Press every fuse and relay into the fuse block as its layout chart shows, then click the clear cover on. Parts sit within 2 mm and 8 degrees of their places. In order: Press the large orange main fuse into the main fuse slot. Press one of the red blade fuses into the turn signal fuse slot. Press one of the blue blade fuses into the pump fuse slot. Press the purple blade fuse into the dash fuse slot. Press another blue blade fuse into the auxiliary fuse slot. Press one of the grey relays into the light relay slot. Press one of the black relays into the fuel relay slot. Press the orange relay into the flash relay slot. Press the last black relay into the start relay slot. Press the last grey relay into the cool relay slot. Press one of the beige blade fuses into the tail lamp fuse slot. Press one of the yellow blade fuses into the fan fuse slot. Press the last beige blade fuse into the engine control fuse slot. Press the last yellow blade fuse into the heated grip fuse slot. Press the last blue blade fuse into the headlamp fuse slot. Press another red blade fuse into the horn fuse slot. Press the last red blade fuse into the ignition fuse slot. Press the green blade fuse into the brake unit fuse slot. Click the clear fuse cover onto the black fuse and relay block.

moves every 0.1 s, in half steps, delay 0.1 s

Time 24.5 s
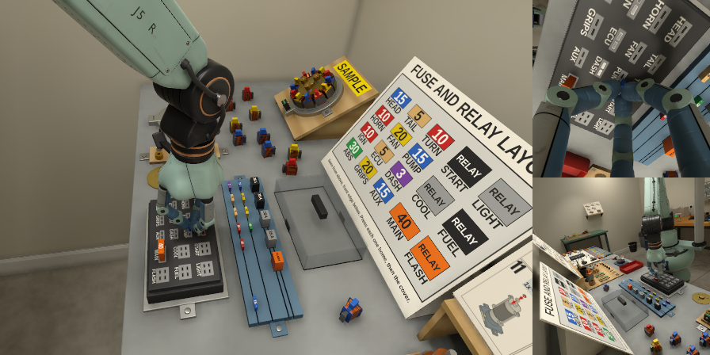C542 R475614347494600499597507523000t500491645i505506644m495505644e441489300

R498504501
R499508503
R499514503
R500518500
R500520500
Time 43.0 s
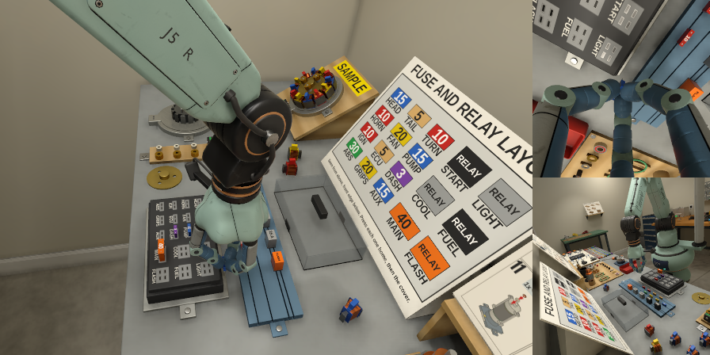C542 R489610328494600499597506523000t500491644i504505643m495505644e444486290

R419482555
R424498552
R430516546
R445530536
R470538521
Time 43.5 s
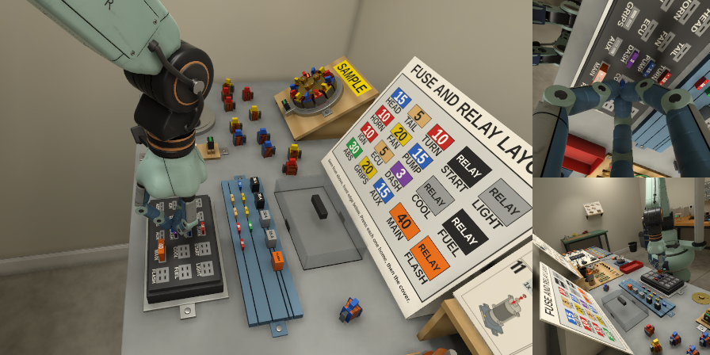C542 R470607341494600499597506523000t500491644i504505643m495505644e435483293

R486532508
R497514502
hold
hold
R501504502
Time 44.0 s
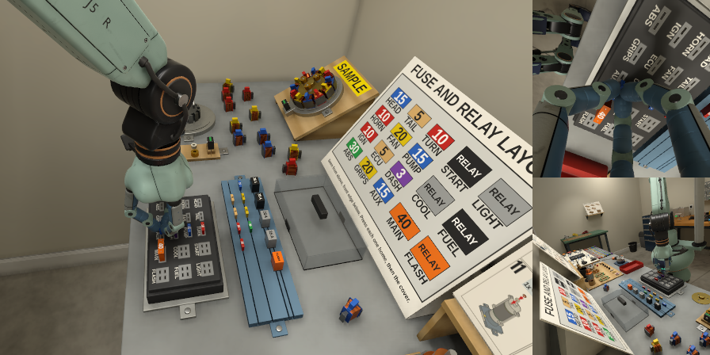C542 R464614345493600499597507523000t500491644i504505643m495505644e436485297

R501510502
R501516502
R500518500
R500518500
R499520498
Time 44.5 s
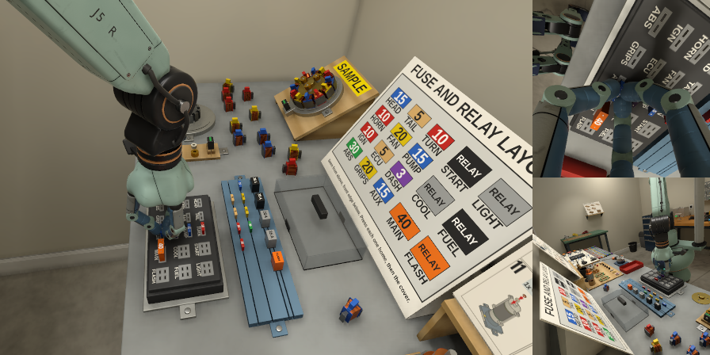C542 R464617345493600499597507523000t500491644i504505643m495504644e438487299

R500522500t500532474
R500524500
Ri465478459m536478458
hold
hold
R500512500t500518489i479487483m522487483
